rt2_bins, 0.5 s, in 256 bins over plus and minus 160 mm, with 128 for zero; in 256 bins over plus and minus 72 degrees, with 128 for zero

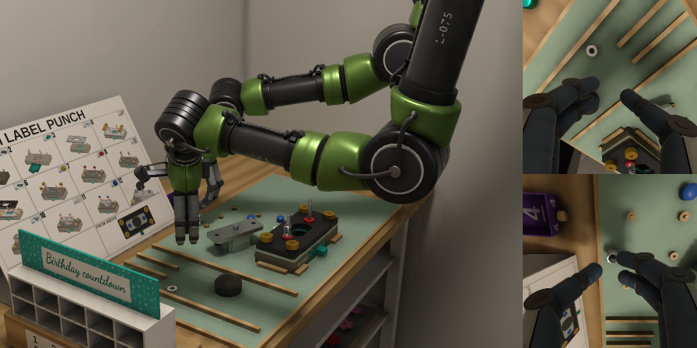R 651 5 68, 0 0 -100, -100 -9 0, 15, tips 0 -17 145, 12 15 146, -12 16 146. L 525 208 111, 0 1 -100, 64 -77 -1, 21, tips 0 20 146, 12 -19 147, -12 -19 147. Base. Camera -110 1019 630, 48 -80 -37, -85 -52 2

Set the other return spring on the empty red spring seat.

0 128 130 106 128 128 128 223 128 128 128 128 128 128 128 128 128 128 128 128 128 128 128 211 128 128 128 128 128 128 128 128 128 128 128 128
